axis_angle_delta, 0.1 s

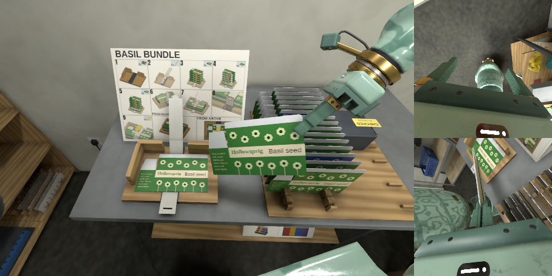R 335 -266 260, -2 63 -78, 67 -57 -48, 2. L 310 585 102, -6 -5 -100, 67 -74 0, 110. Base. Head -15 50. Camera 135 -20 536, 62 -17 -77, -26 -97 0

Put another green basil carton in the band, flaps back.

right position: 3.1 5.0 0.0; rotation: -0.15 0.89 -0.44 16.0; gripper: 0.0
left position: 0.0 0.0 0.0; rotation: -0.96 0.06 0.27 0.1
base: 0.0 0.0 0.0
head: 0.1 0.0
